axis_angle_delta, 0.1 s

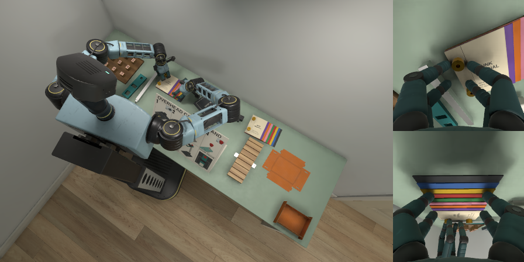R 453 -74 790, 12 56 -82, -98 21 0, 76, tips 18 -46 131, 19 46 131, -19 46 131, -19 -46 131. L 502 57 798, -7 5 -100, -60 -80 0, 25, tips 19 21 131, 19 -21 131, -19 -20 131, -19 20 131. Base. Camera -109 -419 2009, 27 12 -95, 35 -94 -2

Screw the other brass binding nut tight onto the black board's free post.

right position: 0.0 0.0 -0.6; rotation: 0.43 -0.33 0.84 0.2; gripper: 7.3; thumb: 0.0 0.0 0.0; index: 0.0 -0.3 0.1; middle: 0.0 0.1 0.0; ring: 0.0 0.0 0.0
left position: -0.4 -1.1 -0.1; rotation: 0.00 0.00 1.00 38.0; gripper: 2.5; thumb: 0.0 0.0 0.0; index: 0.0 0.0 0.0; middle: 0.0 -0.1 0.0; ring: 0.0 0.1 0.0
base: 0.0 0.0 0.0
